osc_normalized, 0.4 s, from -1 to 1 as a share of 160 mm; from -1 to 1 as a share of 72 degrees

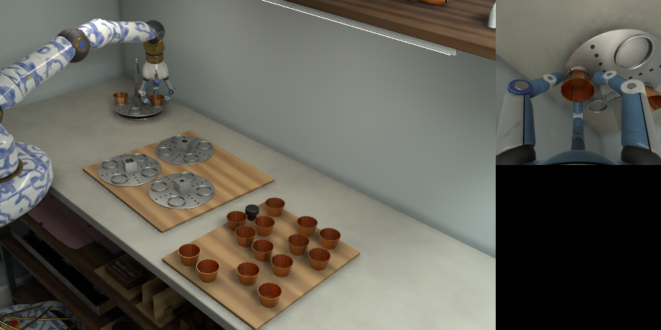R 721 146 53, 8 10 -99, -44 90 5, 53, tips 0 -35 146, 29 17 146, -31 17 146. Base. Camera -453 -1412 917, 63 59 -50, 70 -71 4

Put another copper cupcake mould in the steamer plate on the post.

[0.000, -0.006, 0.042, 0.000, 0.000, 0.000, 0.14, 0.000, 0.000, 0.000, 0.007, 0.005, 0.007, -0.005, 0.006, 0.003, 0.000, 0.000, 0.000]
